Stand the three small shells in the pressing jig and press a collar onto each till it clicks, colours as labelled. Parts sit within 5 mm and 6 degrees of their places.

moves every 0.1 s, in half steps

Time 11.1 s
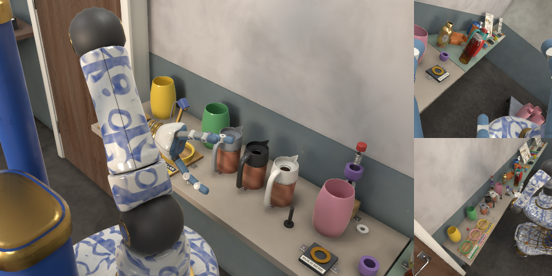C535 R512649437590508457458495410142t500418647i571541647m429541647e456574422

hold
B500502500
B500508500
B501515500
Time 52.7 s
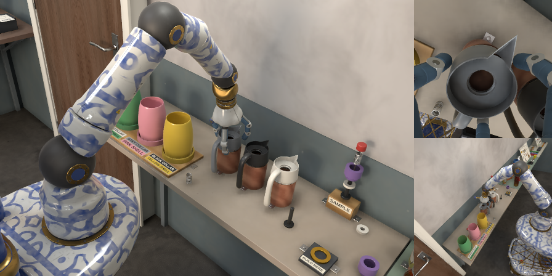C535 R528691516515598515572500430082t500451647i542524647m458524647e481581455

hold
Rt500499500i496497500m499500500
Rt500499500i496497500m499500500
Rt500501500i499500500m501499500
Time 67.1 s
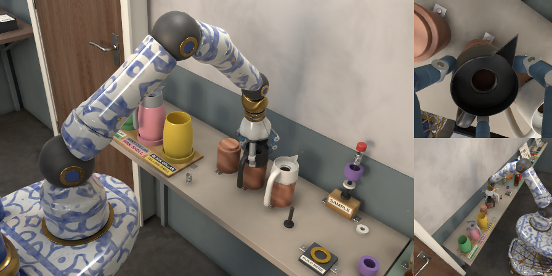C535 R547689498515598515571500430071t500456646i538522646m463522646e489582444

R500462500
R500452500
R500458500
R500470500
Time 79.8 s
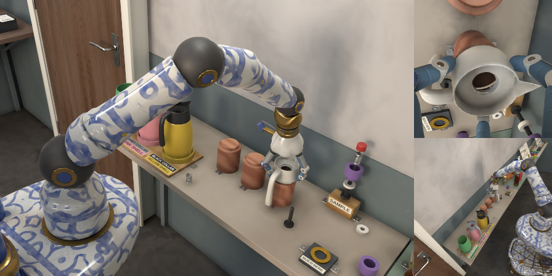C535 R568689479515598515595481525071t500456646i538522646m463522646e501588429

R500460500
R500454500
R500458500
R500470500
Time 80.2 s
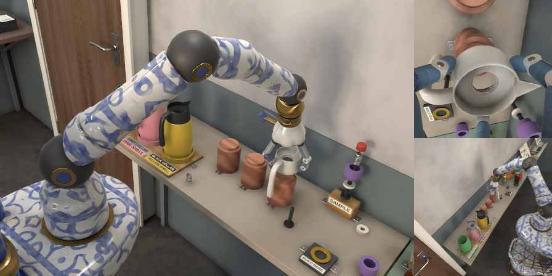C535 R567681479515598515595481525071t500456646i538522646m463522646e498585428

R501484502
R500494500
hold
hold
R495486503i471485491m527483491
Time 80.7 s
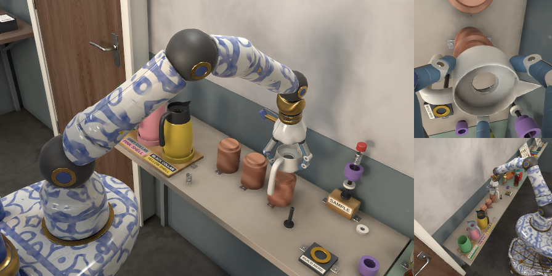C535 R568680479515598515595481525071t500456646i538522646m463522646e497584428

R487470510
R470456523e478476499
R452450537
R436448544
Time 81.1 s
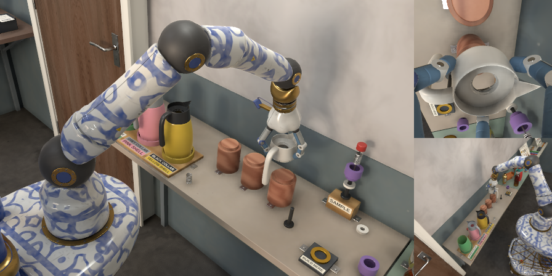C535 R562672484515598515595481525071t500456646i537522646m462521646e493579429

R427446552
R422446557499502503500
R421448558
R421450558
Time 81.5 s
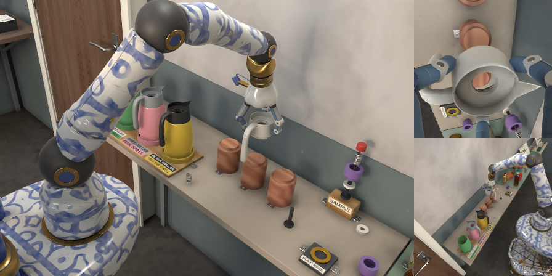C535 R546661496515598514595482524071t500456646i537522646m462521646e482572433

R421450558
R421450558
R419452559498500501500
R417456560
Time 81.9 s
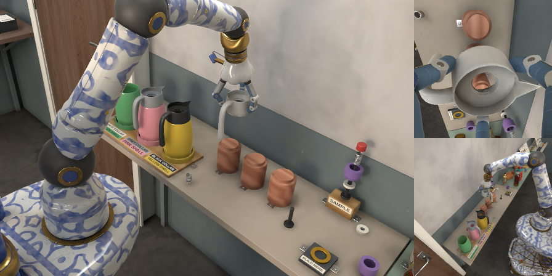C535 R529650508515598514595482524071t500456646i537522646m462521646e473567437

R418458562
R418462562499500503500e481496519
R417466563i473484491m528484490e485500521
R415472564
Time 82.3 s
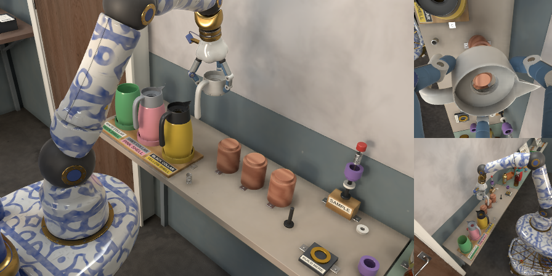C535 R512642521514598513596483524071t500456646i537522646m462521646e467566441

R412476564
R411480565
R412486566
R412492566
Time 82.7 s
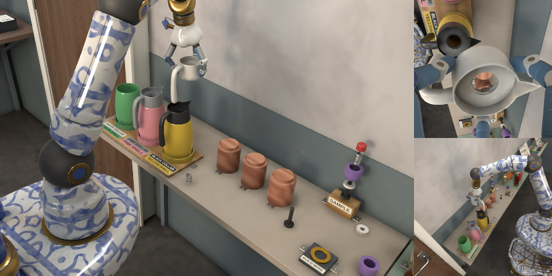C535 R493638535514598513596483524071t500456646i538522646m462522646e463567449

R412494566498500501500
R411500565
R411504565
R412508566501500502500e482532558
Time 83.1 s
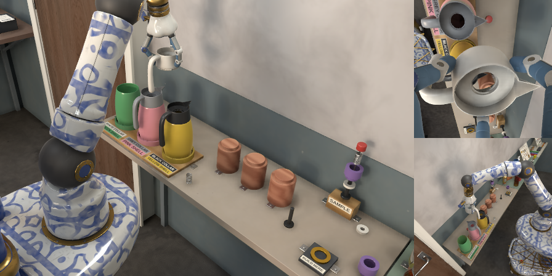C535 R477638547513598512596484524071t500456646i538522646m462522646e459572460

R412510566e480538562
R412514566e472542564
R411516565
R412524564
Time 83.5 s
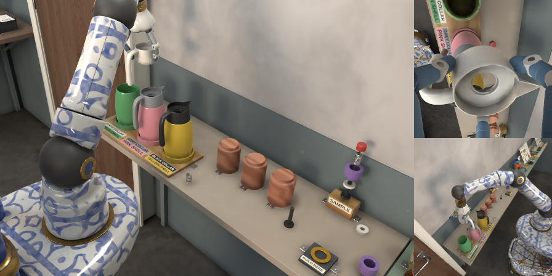C535 R456640563513598512596485524071t500456646i538522646m462522646e453581474

R417538560
R431560552
R445578541
R465584524501500502500
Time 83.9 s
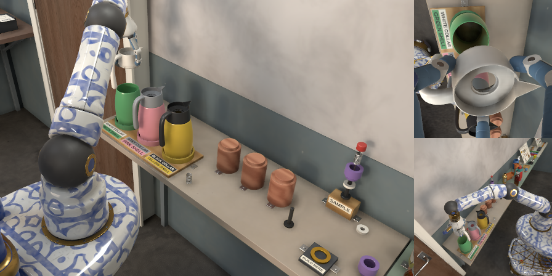C535 R441652574512598512596485524071t500456646i538522646m462522646e445593486

R481580512
R493560504
R498540501
R502520499
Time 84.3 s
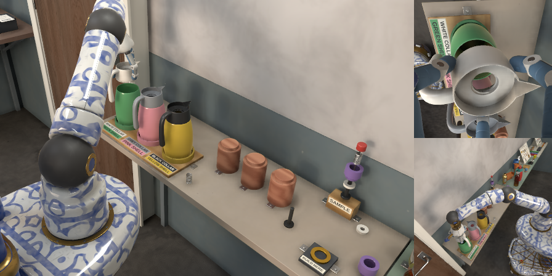C535 R438666575512599512596485523071t500456646i538522646m462522646e445596488

hold
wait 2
Rt500522494i472485491
R500502500
R499512498
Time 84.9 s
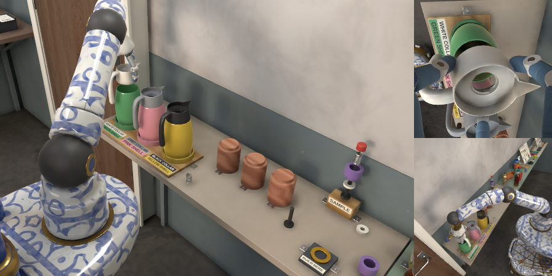C535 R439667575512599513596486523071t500456646i537522646m462522646e445596488

R500522496
R500528496
R501530497e509508504
R499526498
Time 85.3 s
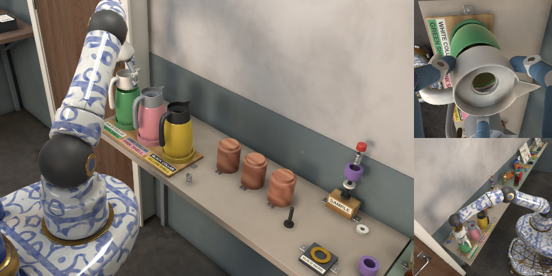C535 R438672575512599512596485523071t500456646i537522646m462522646e446597488

R500520500
R500514500
R502512499
hold
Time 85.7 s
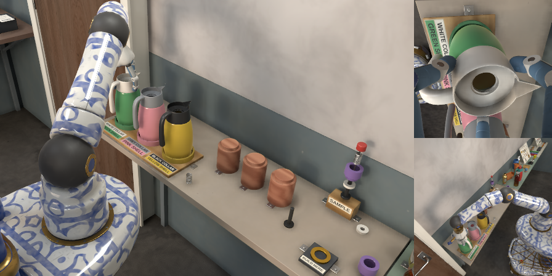C535 R438676575512598513596485523071t500456646i537522646m462522646e446598489

hold
R500504500
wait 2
R500508500
R500514500
R500518500
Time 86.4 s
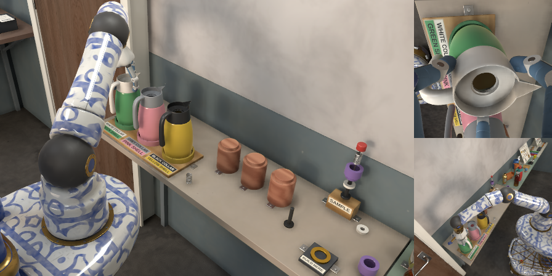C535 R438676575512598513596485523071t500456646i537522646m462522646e446598489

R500522500
R500526500
R502530499
R502532499
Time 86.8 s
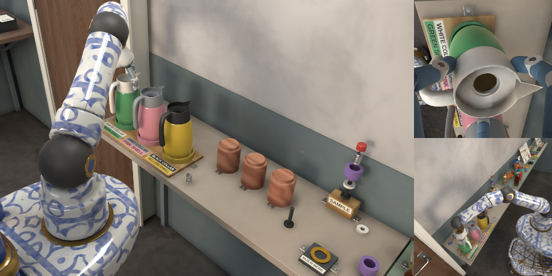C535 R438676575512598514596485523071t500457646i538523646m463523645e446598489

R503530501
R503520501
R503510501
R503500501
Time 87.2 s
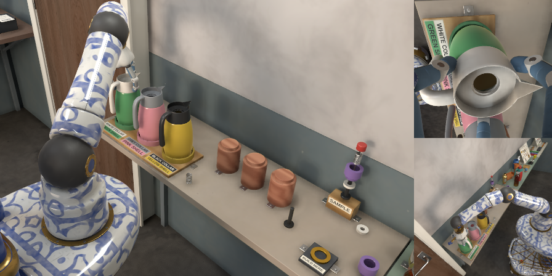C535 R438676575512598513596485523071t500457646i538523646m463523645e446598489

R501490502
R500482500
R500478500
R502484499
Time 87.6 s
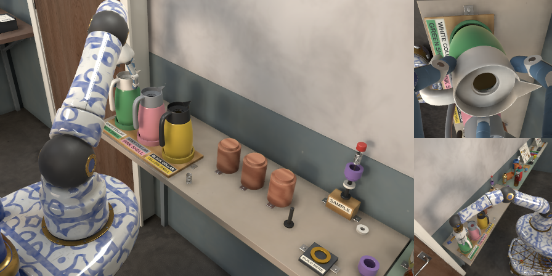C535 R438673575512598513596485523071t500457646i538523646m463523645e446597488

R500494500
hold
hold
R499506498
R499514498
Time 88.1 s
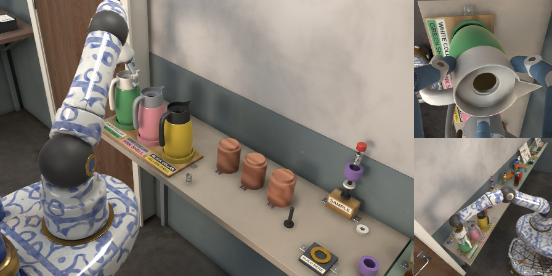C535 R438673575512599513596486523071t500457646i538523646m463523645e446597488

R499516498
R499514498502500499500
R499508498
hold
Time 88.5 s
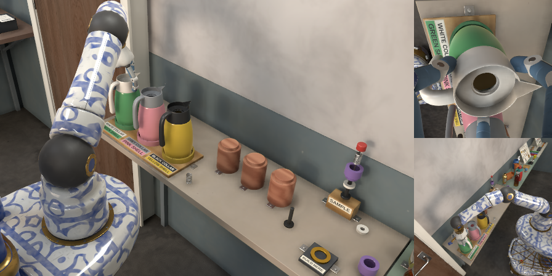C535 R438676575512598513596485523071t500457646i538523646m463523645e446597488

hold
Rt500516497i479487495m521488495
Rt500505499i493496499m507496499
Rt500499500i500501500m499500500
Rt500499500i501501500m499500500
Rt500499500i501501500m499501500
Rt500498500i502501500m499501500
Rt500495500i504502500m496502500
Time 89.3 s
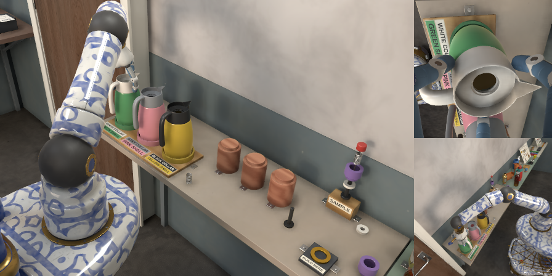C535 R438676574512598513596485523078t500453646i540524646m460524646e446597488

Rt500494500i505502500m495502500
Rt500496501i503501501m496502501
Rm498501501
hold
hold
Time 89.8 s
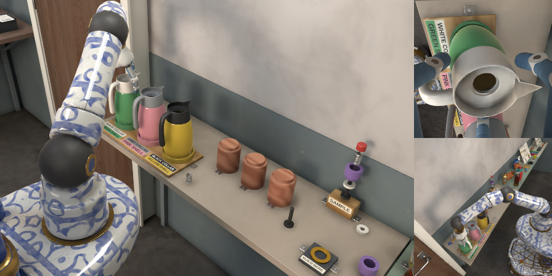C535 R438676575512598513596485523087t500448647i544526647m455526647e446597488

R500486500
R500468500
R500444500
R499428498502500496500t500497500i503501500m498501500
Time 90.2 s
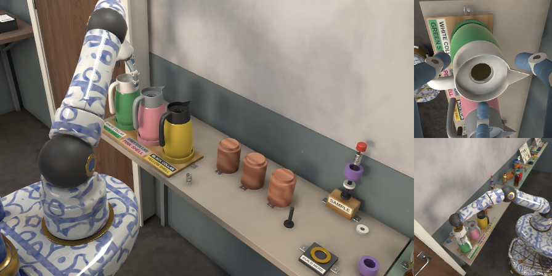C535 R438668575512598514596485523087t500448647i544526647m456526647e445595487

R493418493510500489500t500492500i508504500m493504500
R486420485516500483500t500486500i512507500m488507500e484442458
R481432481522500479500t500483500i515509500m485509500e481436450
R483450480526500477500t500487500i513507500m487507500
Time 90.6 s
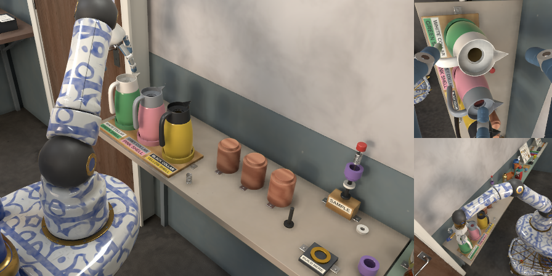C535 R435653572525593526593470520117t500433647i557533647m443533647e442584480

R484464482524500478500t500490500
R483470484519500481500
R489478490514500484500
R493484493510500489500t500501500
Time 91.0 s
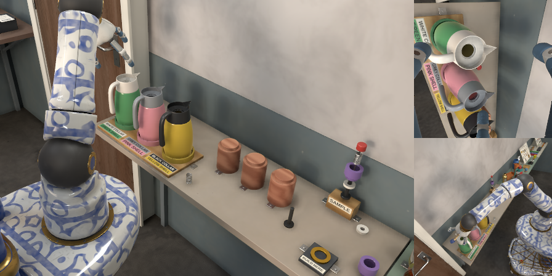C535 R433647570536585538588456516130t500425647i563536647m437536647e436576471

hold
hold
R500500500
hold
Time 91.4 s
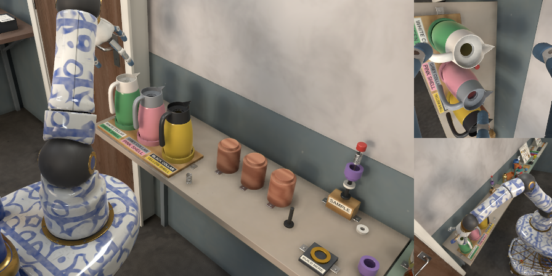C535 R433646569537585539588455515129t500427647i563536647m437536647e436575470

hold
hold
hold
hold
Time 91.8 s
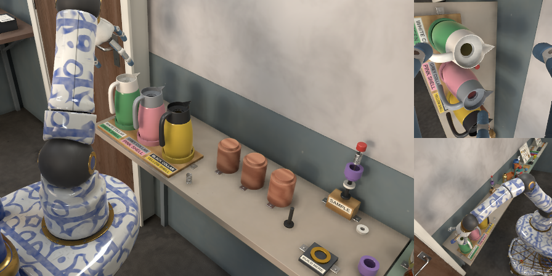C535 R433646569537585538588455515129t500427647i563536647m437536647e436575470

done
